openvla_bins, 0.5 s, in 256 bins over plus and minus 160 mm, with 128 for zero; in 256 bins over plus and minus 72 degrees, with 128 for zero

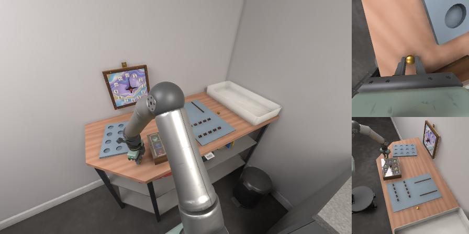R -213 250 793, 0 79 62, 16 -61 78, 24. Camera 704, 0 -78 -62

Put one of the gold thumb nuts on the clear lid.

129 80 91 128 128 128 0
